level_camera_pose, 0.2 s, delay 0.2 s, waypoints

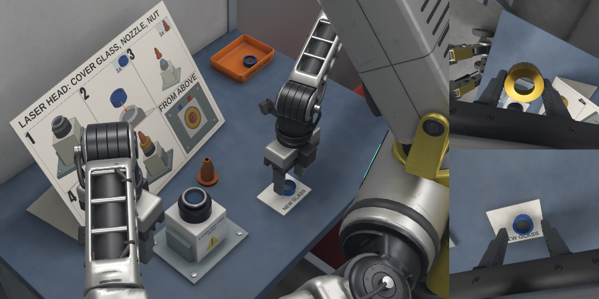R 123 1002 858, 0 100 0, 68 0 74, 53. L -144 807 565, 0 100 0, -86 0 51, 55. Base. Camera 1039, 0 73 68, 100 0 0
R531751464500600500568500574053 L464702391500600500414500551055 B500500500

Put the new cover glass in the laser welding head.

R530753464500600500568500574053 L464702391500600500414500551043 B499500500
